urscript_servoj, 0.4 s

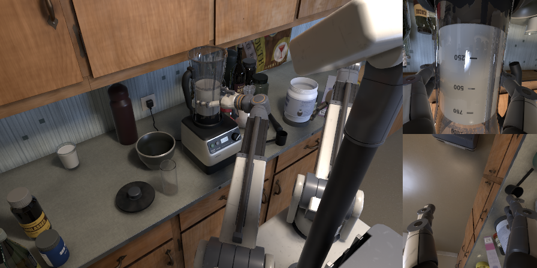R joints 58 113 70 0 -113 -76, 290 -554 234, 0 0 -100, 95 31 0, 126, tips 0 -75 146, 12 74 147, -12 74 147. L joints -50 98 147 -73 -67 -14, 644 -202 313, 95 24 -21, -25 97 0, 101, tips 0 59 146, 12 -58 147, -12 -59 147. Torso joints 692. Camera -188 416 944, 64 -45 -62, -58 -81 -2
servoj([1.0112, 1.9717, 0.070, 0.0006, -1.9723, -1.3211]) # right
rq_move(0) # right
set_thumb([0.000, -0.075, 0.146]) # right
set_index([0.012, 0.074, 0.147]) # right
set_middle([-0.012, 0.074, 0.147]) # right
servoj([-0.8711, 1.7078, 0.147, -1.2777, -1.1684, -0.2414]) # left
rq_move(51) # left
set_thumb([0.000, 0.059, 0.146]) # left
set_index([0.012, -0.058, 0.147]) # left
set_middle([-0.012, -0.059, 0.147]) # left
set_torso([0.692])

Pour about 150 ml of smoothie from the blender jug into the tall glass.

servoj([1.0124, 1.9723, 0.070, 0.0011, -1.9724, -1.3221]) # right
servoj([-0.8715, 1.7218, 0.147, -1.2740, -1.1719, -0.2544]) # left
rq_move(82) # left
set_thumb([0.000, 0.031, 0.146]) # left
set_index([0.012, -0.036, 0.148]) # left
set_middle([-0.012, -0.037, 0.148]) # left
